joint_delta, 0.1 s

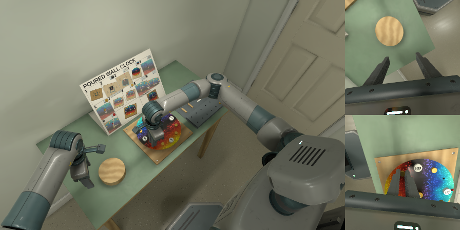R joints 79 21 -83 104 -99 96 9, 556 -31 43, 0 0 -100, 96 -30 0, 14. L joints 106 49 -102 106 -80 87 -60, 586 286 155, 0 0 -100, -90 44 0, 80. Torso joints 650. Base. Camera 198 318 980, 35 -47 -81, -73 -68 8

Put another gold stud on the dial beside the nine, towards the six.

R498500499500498498499492 B500500500
